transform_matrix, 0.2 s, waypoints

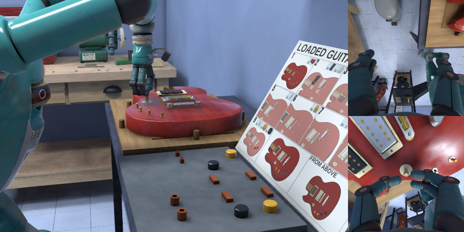R 435 101 926, 1 -2 -100, -43 -91 2, 17, tips 0 -18 129, 12 17 131, -12 16 130. L 341 417 1026, 1 0 -100, 0 -100 0, 126, tips 0 75 145, 12 -74 147, -12 -74 147. Base. Camera 366 -1059 1209, 13 95 -29, 99 -13 0
right matrix: 0.905 -0.425 0.009 0.435 -0.425 -0.905 -0.021 0.101 0.017 0.015 -1.000 0.926; gripper: 0.017; thumb: 0.000 -0.018 0.129; index: 0.012 0.017 0.131; middle: -0.012 0.016 0.130
left matrix: 1.000 0.000 0.005 0.341 0.000 -1.000 0.002 0.417 0.005 -0.002 -1.000 1.026; gripper: 0.126; thumb: 0.000 0.075 0.145; index: 0.012 -0.074 0.147; middle: -0.012 -0.074 0.147
base: 0.000 0.000 0.000

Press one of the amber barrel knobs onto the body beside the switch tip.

right matrix: 0.904 -0.427 0.017 0.435 -0.427 -0.904 -0.008 0.101 0.019 0.000 -1.000 0.933; thumb: 0.000 -0.018 0.130; index: 0.012 0.018 0.132; middle: -0.012 0.015 0.130
left matrix: 1.000 0.000 0.000 0.341 0.000 -1.000 0.000 0.417 0.000 0.000 -1.000 1.026
